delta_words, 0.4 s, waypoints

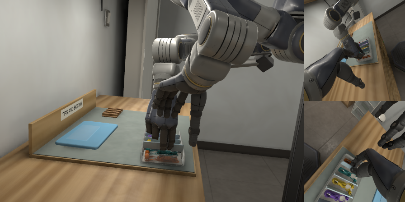R 57 257 708, 2 94 34, -5 35 -94, 0, tips 15 41 124, 23 54 126, 6 54 125, -10 43 56, -22 42 51. L 75 168 578, -6 98 19, 30 20 -93, 96, tips 15 12 123, 21 -106 124, 4 -106 125, -13 -107 122, -28 -104 102. Base. Camera 313, 2 21 98, 100 -8 0

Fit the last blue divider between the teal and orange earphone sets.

R left 1 down 2 near 1 tipaway 0t501517493i498491497m500493497r500500500l501499501 B500500500
